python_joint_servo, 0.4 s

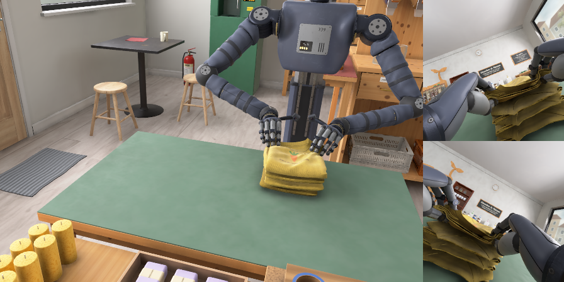R joints 44 36 -97 105 -57 -71 118, 538 -60 78, 80 23 -56, 57 2 82, 0, tips 8 48 120, 19 56 126, 2 62 128, -13 51 122, -28 51 109. L joints 20 36 -66 105 -72 -47 120, 534 63 78, 77 -36 -53, -57 -1 -82, 0, tips 13 -43 123, 22 -56 126, 5 -59 128, -13 -50 122, -28 -49 109. Torso joints 697. Base. Camera 1622 26 583, -87 -25 -43, -30 95 3
right.servo_j([0.771, 0.626, -1.687, 1.833, -0.998, -1.239, 2.062])
right.gripper.move(0.000)
right.move_thumb(0.008, 0.048, 0.120)
right.move_index(0.019, 0.056, 0.126)
right.move_middle(0.002, 0.062, 0.128)
right.move_ring(-0.013, 0.051, 0.122)
right.move_little(-0.028, 0.051, 0.109)
left.servo_j([0.356, 0.633, -1.160, 1.826, -1.249, -0.822, 2.086])
left.gripper.move(0.000)
left.move_thumb(0.013, -0.043, 0.123)
left.move_index(0.022, -0.056, 0.126)
left.move_middle(0.005, -0.059, 0.128)
left.move_ring(-0.013, -0.050, 0.122)
left.move_little(-0.028, -0.049, 0.109)
torso.move(0.697)
base.move(0.000, 0.000, 0.000)

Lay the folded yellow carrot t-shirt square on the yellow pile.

right.servo_j([0.758, 0.622, -1.692, 1.826, -1.020, -1.250, 2.071])
right.move_thumb(0.019, 0.073, 0.107)
right.move_index(0.020, 0.035, 0.117)
right.move_middle(0.004, 0.046, 0.120)
right.move_ring(-0.012, 0.051, 0.122)
left.servo_j([0.345, 0.629, -1.166, 1.810, -1.297, -0.831, 2.118])
left.move_thumb(0.020, -0.073, 0.106)
left.move_index(0.019, -0.034, 0.116)
left.move_middle(0.005, -0.044, 0.120)
left.move_ring(-0.013, -0.048, 0.121)
